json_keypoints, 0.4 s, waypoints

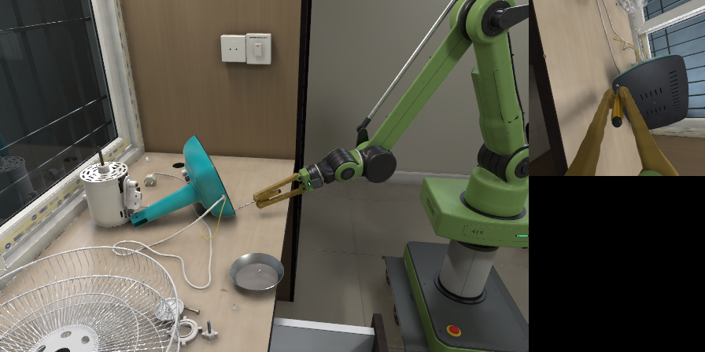R 343 -780 49, 29 -89 -36, 1 -37 93, 8. Camera 1252 -644 606, -88 -12 -46, -13 99 0
{"arm": {"points": [308.0, -673.2, 92.1, 342.4, -774.8, 36.6, 342.7, -785.0, 62.4]}}

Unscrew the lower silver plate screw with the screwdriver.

{"arm": {"points": [307.3, -675.2, 90.2, 336.3, -780.1, 38.8, 348.2, -782.7, 54.7]}}
